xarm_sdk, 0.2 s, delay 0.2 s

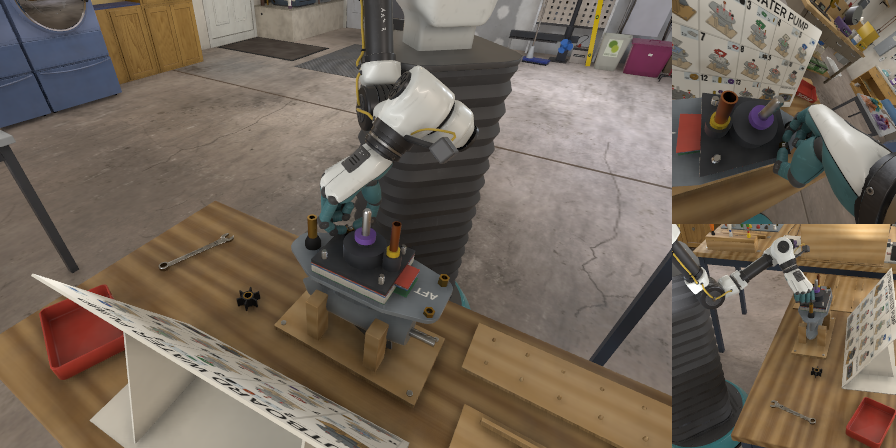R 444 -341 191, 0 0 -100, 14 -99 0, 3, tips 17 32 106, 19 58 108, 7 43 74, -10 40 66, -21 39 59. Base. Camera 890 -466 562, -77 18 -61, 22 98 1
arm.set_servo_cartesian([443.8, -341.5, 191.5, 179.8, -0.1, 8.0])
arm.set_gripper_position(29)
arm.move_thumb(17.1, 32.4, 106.2)
arm.move_index(18.6, 58.2, 107.7)
arm.move_middle(6.7, 43.2, 73.7)
arm.move_ring(-9.9, 40.0, 65.6)
arm.move_little(-21.0, 39.3, 59.1)
base.move(0.0, 0.0, 0.0)

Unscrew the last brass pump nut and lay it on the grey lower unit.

arm.set_servo_cartesian([444.4, -342.5, 191.0, 179.8, 0.0, 46.7])
arm.set_gripper_position(0)
arm.move_thumb(18.7, 45.6, 100.0)
arm.move_index(20.3, 46.7, 101.4)
arm.move_middle(6.7, 43.2, 69.6)
arm.move_ring(-9.9, 40.3, 61.7)
arm.move_little(-20.1, 39.4, 55.6)
base.move(0.0, -0.3, 0.0)
